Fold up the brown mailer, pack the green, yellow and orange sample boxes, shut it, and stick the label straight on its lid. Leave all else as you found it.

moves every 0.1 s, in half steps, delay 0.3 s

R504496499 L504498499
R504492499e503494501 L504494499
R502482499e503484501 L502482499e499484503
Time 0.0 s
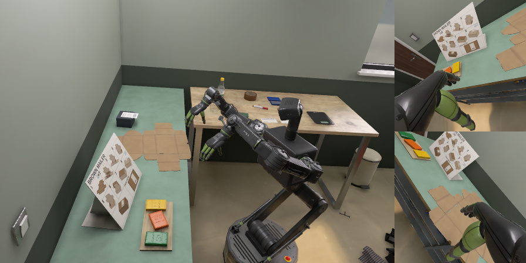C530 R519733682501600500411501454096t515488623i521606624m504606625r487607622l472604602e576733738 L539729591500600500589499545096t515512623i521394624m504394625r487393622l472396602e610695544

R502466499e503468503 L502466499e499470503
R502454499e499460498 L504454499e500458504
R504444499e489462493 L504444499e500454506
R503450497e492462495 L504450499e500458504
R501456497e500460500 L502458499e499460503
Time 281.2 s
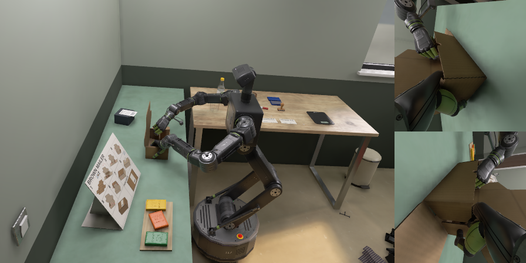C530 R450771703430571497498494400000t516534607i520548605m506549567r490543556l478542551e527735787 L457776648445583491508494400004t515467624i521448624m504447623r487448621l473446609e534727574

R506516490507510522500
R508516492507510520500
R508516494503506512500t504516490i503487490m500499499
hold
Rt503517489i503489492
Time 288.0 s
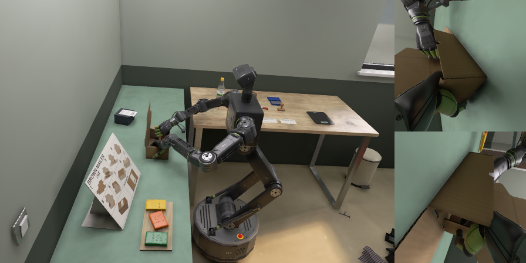C530 R449771701415551511487501401000t517534608i520548606m506548567r490543556l478542551e532748783 L457777648445583488510493401015t514469624i521438624m504440625r488442622l472440609e534728575

Lt501493499i500502500m500501500
L500514504498500502500t502491498i500503500r500502499
L502506500502502502500i500503499m500502499
L500498496504504504500t502490497
L500494494508506504500r500501500e511494486
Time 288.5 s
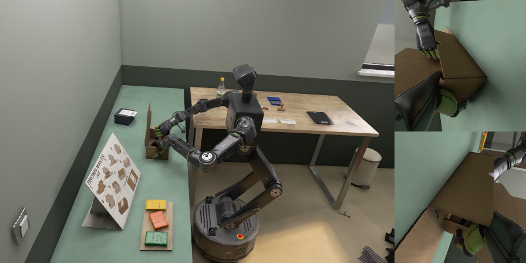C530 R450771701415551511487501401000t517534608i520548606m506548567r490543556l478542551e532748783 L457777648446583489510493401014t514468624i520439624m504440625r488442622l472440609e534728575

L500492492508506504500t501490497
L502494490508506504500
L502498492508504502500t499491497i500502500m500501500r500502499l500501500
hold
Lt498493498m500502500
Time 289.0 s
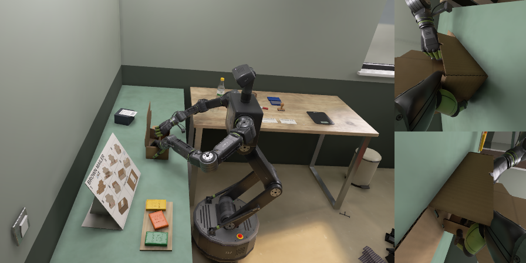C530 R450771702415551511487501401000t517534608i520548606m506548566r490543556l478542551e532748783 L457775647444583496505499400011t516467624i520441624m504441624r487442622l472440609e536727572

Lt498492498
L502506496i500502500l500501500
L502512496
L502518494t499492498
L500524494t499491498m500502500l500501500
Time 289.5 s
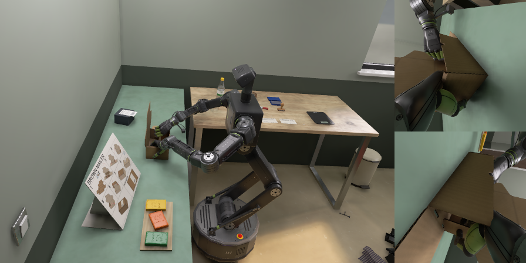C530 R450771702415551511487501401000t517534608i520548606m506548566r490543556l478542551e532748783 L457775647444583498505501400008t515466623i520442624m504442624r487443621l473441609e536727572

L500530494
L502534494t501490497i500501499r501500500
L502538494
L500542492
hold
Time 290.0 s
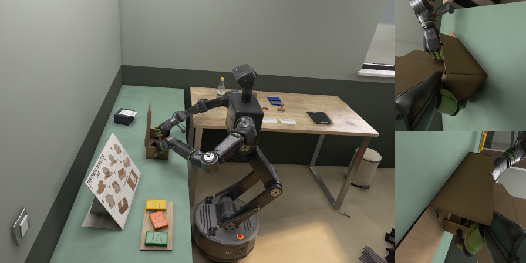C530 R450771702415551511487501401000t517534608i520548606m506548567r490543556l478542551e532748783 L457776647445583497506501400007t514466624i520444624m504444624r487444621l473443609e536728572

hold
Lr499500500
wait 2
L502540494t503487496i500502500
L502538496t504477492i500507498m500504498r501502499
L502536496t505471487i500511496m500506497r501503499
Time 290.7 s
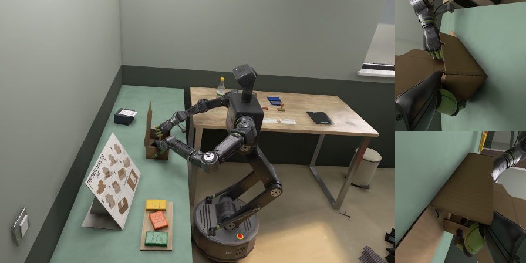C530 R450771702415551512487501401000t517534608i520548606m506548566r490543556l478542551e532748783 L457776647446584498506501400007t513466624i520444623m504444624r487443621l473443609e535728573

L502534498t505471487
Lt506470487i500510496m501506498l500502500
L502530500i499510496
hold
L502528498m500506497
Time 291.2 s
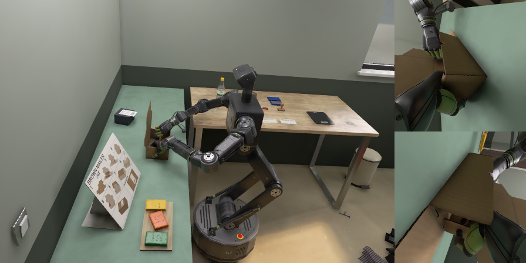C530 R450771702415551512487501401000t517534608i520548606m506548567r490543556l478542551e532748783 L457776647446584497506500400004t513464623i521446623m504445624r488444621l473443609e535728573

L502526498l500501500
hold
L502524500
L502522500l500502500
hold
L502520500
Ll501500500
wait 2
L502522500t505475490i500507497m500504498l500501499
L502526500t504479492i500505498m500503498r500501500l499501499
L502530500t504482494i500504499m500502499l500501500
L502534498t503484495i500503499
L502536498t503486495i500502499m500502499
Li500501499m500501499
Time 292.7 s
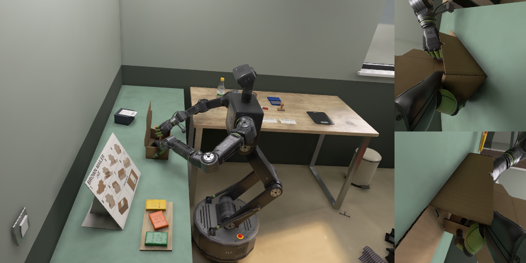C530 R450771702415551512487501401000t517534608i520548606m506548567r490543556l478542551e532748783 L457776647445584497506500400004t513465624i520446623m504445624r488444621l472444609e535728573

Lt503487496
L502536498t503488497i500501500
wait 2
L500538498t502494498i500500499
Lt500499500i500500499m500499500r500499500
L502538496t500502500i500497500m500497500r500497500l500497500
hold
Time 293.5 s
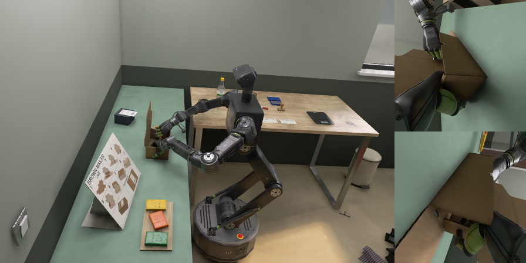C530 R450771702415551512487501401000t517534608i520548606m506548567r490543556l478542551e532748783 L457776647446584498506501400006t513466624i521446624m504445624r488444621l473445610e535728573

Li500498500
L500536494
R498516498 Li500501500
Lt501498499
hold
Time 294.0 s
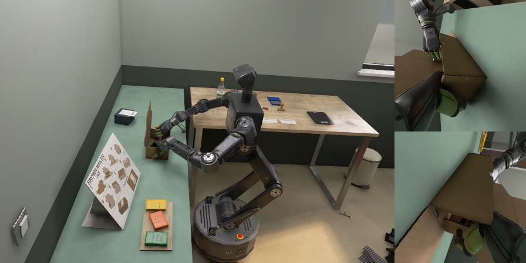C530 R450771702415551512487501401000t517534608i520548606m506548567r490543556l478542551e532748783 L457777648446584499505502400012t512470624i521443623m504442624r488442621l473442610e535728573

Lt501497499
L500532492
L502522492
L502510492t501496499
L500502494
L500494496
L500492496
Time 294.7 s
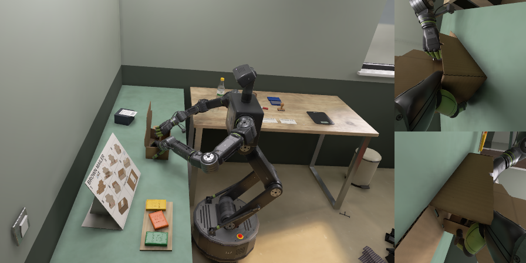C530 R450771702415551512487501401000t517534608i520548606m506548566r490543556l478542551e532748783 L457777648446584499505502400011t513470624i521444623m504442624r488442621l473442610e535728573

L500492498
hold
hold
hold
Lt499499500
